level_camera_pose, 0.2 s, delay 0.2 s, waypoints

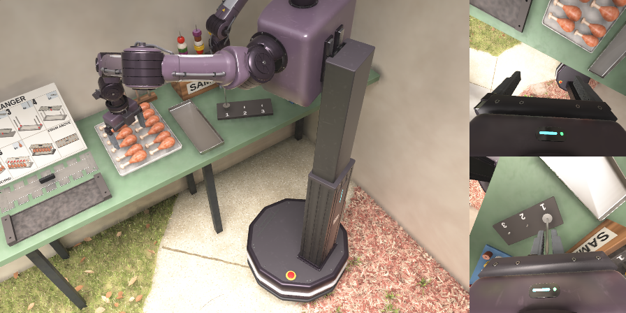R -119 1090 1341, 0 100 1, -97 0 25, 14. L -422 956 941, 0 100 0, 60 0 80, 110. Base. Camera 1245, -5 76 65, 100 7 0
R470773585500600501403500525014 L394739485500600500560500580110 B500500500

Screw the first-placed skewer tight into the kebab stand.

R470773585500600501405500470014
